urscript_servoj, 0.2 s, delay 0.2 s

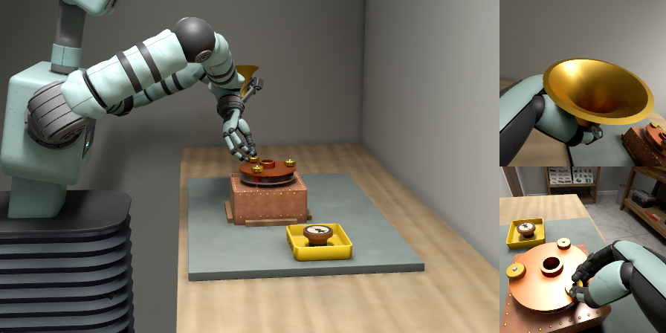R joints 130 25 -107 91 -120 132 -6, 489 -72 989, 56 -28 -78, -59 -79 -14, 8, tips 10 30 103, 19 46 103, 5 56 106. L joints 17 75 13 106 140 -56 51, 498 304 1079, 0 -95 -31, -100 0 0, 27, tips 13 -18 105, 20 -58 105, 5 -59 105. Torso joints 186. Base. Camera 350 -1661 1363, 8 97 -25, 100 -9 -1
servoj([2.2676, 0.4397, -1.8744, 1.5896, -2.0876, 2.2996, -0.1102]) # right
rq_move(229) # right
set_thumb([0.010, 0.030, 0.103]) # right
set_index([0.019, 0.046, 0.103]) # right
set_middle([0.005, 0.056, 0.106]) # right
servoj([0.2964, 1.3069, 0.2331, 1.8560, 2.4438, -0.9852, 0.8814]) # left
rq_move(169) # left
set_thumb([0.013, -0.018, 0.105]) # left
set_index([0.020, -0.058, 0.105]) # left
set_middle([0.005, -0.059, 0.105]) # left
set_torso([0.186])
set_base([0.000, 0.000, 0.0000])

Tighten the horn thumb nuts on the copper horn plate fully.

servoj([2.2687, 0.4401, -1.8757, 1.5881, -2.0886, 2.3000, -0.1113]) # right
rq_move(148) # right
set_thumb([0.012, 0.016, 0.104]) # right
set_index([0.020, 0.062, 0.105]) # right
set_middle([0.005, 0.063, 0.105]) # right
servoj([0.2948, 1.3057, 0.2340, 1.8540, 2.4457, -0.9877, 0.8798]) # left
rq_move(216) # left
set_thumb([0.013, -0.031, 0.102]) # left
set_index([0.019, -0.050, 0.103]) # left
set_middle([0.005, -0.054, 0.104]) # left
set_base([0.000, 0.000, 0.0004])
